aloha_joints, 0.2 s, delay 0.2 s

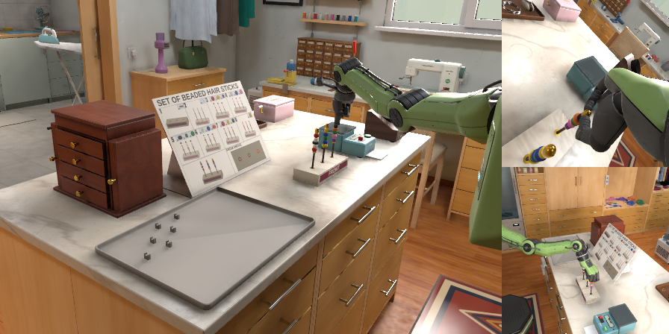R joints 62 50 36 -76 37, 523 -715 155, 0 0 -100, 23 -97 0, 2, tips 18 34 106, 18 57 108, 7 45 64, -10 42 58. Torso joints 711. Base. Camera 193 725 551, 38 -85 -36, -91 -42 4
[1.079, 0.868, 0.627, -1.321, 0.639, 0.02, 0.018, 0.034, 0.106, 0.018, 0.057, 0.108, 0.007, 0.045, 0.064, -0.010, 0.042, 0.058, 0.711, 0.000, 0.000, 0.000]

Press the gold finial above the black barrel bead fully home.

[1.078, 0.869, 0.624, -1.319, 0.638, 0.05, 0.018, 0.032, 0.106, 0.018, 0.059, 0.108, 0.006, 0.045, 0.064, -0.010, 0.042, 0.058, 0.711, 0.000, 0.000, 0.000]
